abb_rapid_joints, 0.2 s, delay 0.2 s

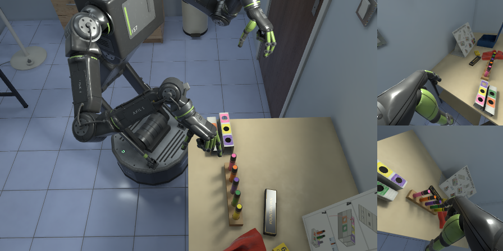R joints 43 45 -33 111 31 -89 9, 539 -298 186, 13 -39 -91, 95 31 0, 71, tips 15 -12 123, 15 105 124, 6 44 75, -9 41 66, -22 39 59. L joints 47 25 -18 114 47 -101 48, 507 125 276, -1 -43 -90, -100 2 0, 88, tips 15 5 124, 24 -98 125, 6 -98 125, -9 -40 66, -21 -39 60. Torso joints 423. Base. Camera 767 -699 967, -33 48 -81, 85 53 -3
T_ROB_R: MoveAbsJ [43.5,44.5,-33.0,110.6,31.0,-88.6,8.9], vmax, fine, tool0;
T_ROB_R: g_MoveTo 71.3;
T_ROB_R: Set_thumb [14.9,-11.9,123.1];
T_ROB_R: Set_index [15.2,105.3,123.5];
T_ROB_R: Set_middle [6.0,43.5,74.5];
T_ROB_R: Set_ring [-9.5,40.5,65.8];
T_ROB_R: Set_little [-21.6,39.3,59.4];
T_ROB_L: MoveAbsJ [46.9,25.0,-18.1,114.3,46.6,-100.6,47.9], vmax, fine, tool0;
T_ROB_L: g_MoveTo 87.9;
T_ROB_L: Set_thumb [14.9,4.5,124.1];
T_ROB_L: Set_index [23.9,-98.4,125.1];
T_ROB_L: Set_middle [6.4,-98.4,125.5];
T_ROB_L: Set_ring [-9.5,-39.8,66.2];
T_ROB_L: Set_little [-21.1,-38.6,59.9];
Set_torso [423.5];
Set_base [0.0,0.0,0.0];

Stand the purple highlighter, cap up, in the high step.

T_ROB_R: MoveAbsJ [43.5,44.5,-33.1,110.8,30.9,-88.8,9.0], vmax, fine, tool0;
T_ROB_R: g_MoveTo 71.2;
T_ROB_R: Set_thumb [15.2,-11.3,123.3];
T_ROB_R: Set_index [15.8,105.3,123.7];
T_ROB_R: Set_ring [-9.5,40.5,65.9];
T_ROB_R: Set_little [-21.4,39.4,59.0];
T_ROB_L: MoveAbsJ [46.7,25.1,-18.0,114.3,46.7,-100.5,47.8], vmax, fine, tool0;
T_ROB_L: g_MoveTo 88.3;
T_ROB_L: Set_thumb [14.7,4.5,124.1];
T_ROB_L: Set_index [24.4,-97.9,125.1];
T_ROB_L: Set_middle [6.4,-98.5,125.5];
T_ROB_L: Set_ring [-9.5,-39.8,66.3];
T_ROB_L: Set_little [-20.9,-38.6,59.9];
Set_base [-0.9,-34.2,4.6];
